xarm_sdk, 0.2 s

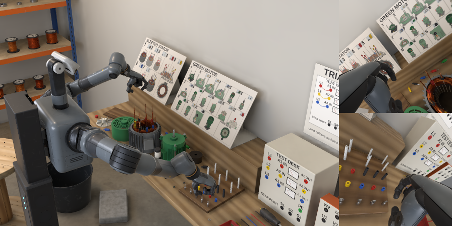R 498 -443 90, -1 -1 -100, 92 -39 -1, 8, tips 17 29 107, 25 63 109, 6 44 75, -13 40 67. L 546 260 289, 0 0 -100, -99 -11 0, 28, tips 17 -16 108, 27 -78 109, 6 -44 75, -13 -40 66. Base. Camera -402 -1595 1292, 46 74 -48, 85 -53 0
right.set_servo_cartesian([498.0, -442.6, 89.9, -179.5, 0.5, 66.8])
right.set_gripper_position(69)
right.move_thumb(17.2, 29.1, 107.5)
right.move_index(25.4, 63.2, 108.6)
right.move_middle(5.6, 43.5, 74.5)
right.move_ring(-13.1, 40.1, 66.6)
left.set_servo_cartesian([546.0, 259.6, 289.4, 179.7, 0.0, -83.9])
left.set_gripper_position(251)
left.move_thumb(16.9, -15.7, 107.7)
left.move_index(26.8, -77.5, 109.4)
left.move_middle(5.6, -43.7, 74.6)
left.move_ring(-13.1, -40.5, 66.3)
base.move(0.0, 0.0, 0.0)

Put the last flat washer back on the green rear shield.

right.set_servo_cartesian([488.7, -486.2, 59.7, -179.5, 0.5, 63.8])
right.set_gripper_position(71)
right.move_thumb(17.2, 28.8, 107.5)
right.move_index(25.4, 63.3, 108.6)
right.move_middle(5.6, 43.6, 74.3)
right.move_ring(-13.2, 40.0, 66.4)
left.set_servo_cartesian([546.2, 259.7, 289.2, 179.7, 0.0, -83.9])
left.set_gripper_position(253)
left.move_thumb(17.0, -15.7, 107.7)
left.move_index(26.9, -77.9, 109.3)
left.move_middle(5.6, -43.9, 74.4)
left.move_ring(-13.3, -40.6, 66.0)
